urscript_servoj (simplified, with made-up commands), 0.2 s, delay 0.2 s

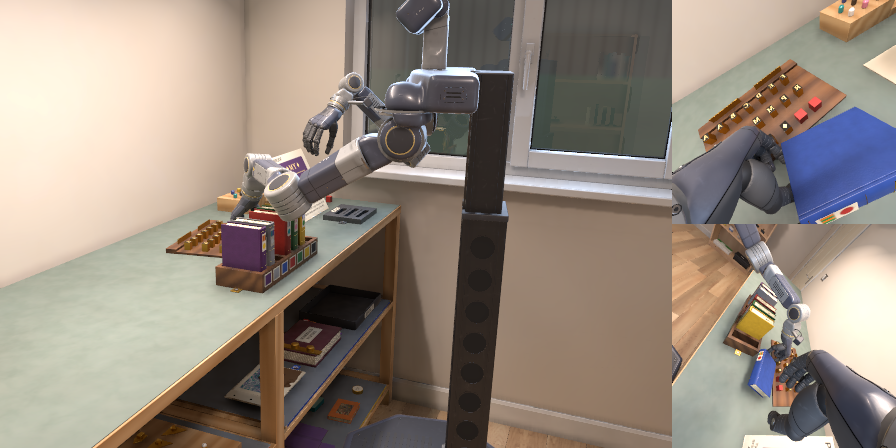R joints 80 65 -50 110 99 -99 -38, 386 -297 264, 14 0 -99, 46 88 7, 42, tips 15 18 124, 21 75 125, 4 75 125, -12 76 122, -28 78 109. L joints 0 61 -70 61 50 -70 47, 537 -94 36, -34 -14 -93, -93 23 30, 17, tips 14 -24 124, 15 -69 125, 7 -43 74, -10 -40 66, -21 -39 60. Torso joints 621. Base. Camera -56 1622 590, 19 -94 -28, -98 -20 2
right: servoj([1.3929, 1.1338, -0.8715, 1.9189, 1.7255, -1.7192, -0.6718])
right: rq_move(144)
right: set_thumb([0.015, 0.018, 0.124])
right: set_index([0.021, 0.075, 0.125])
right: set_middle([0.004, 0.075, 0.125])
right: set_ring([-0.012, 0.076, 0.122])
right: set_little([-0.028, 0.078, 0.109])
left: servoj([0.0075, 1.0724, -1.2199, 1.0564, 0.8739, -1.2131, 0.8225])
left: rq_move(210)
left: set_thumb([0.014, -0.024, 0.124])
left: set_index([0.015, -0.069, 0.125])
left: set_middle([0.007, -0.043, 0.074])
left: set_ring([-0.010, -0.040, 0.066])
left: set_little([-0.021, -0.039, 0.060])
set_torso([0.621])
set_base([0.000, 0.000, 0.0000])

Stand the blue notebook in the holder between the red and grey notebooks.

right: servoj([1.3924, 1.1345, -0.8712, 1.9192, 1.7260, -1.7191, -0.6707])
right: rq_move(143)
right: set_little([-0.027, 0.078, 0.110])
left: servoj([-0.0514, 1.0928, -1.2279, 1.0130, 0.8813, -1.1975, 0.8544])
left: rq_move(208)
left: set_thumb([0.016, -0.024, 0.125])
left: set_little([-0.021, -0.039, 0.059])
set_base([0.000, 0.000, -0.0002])
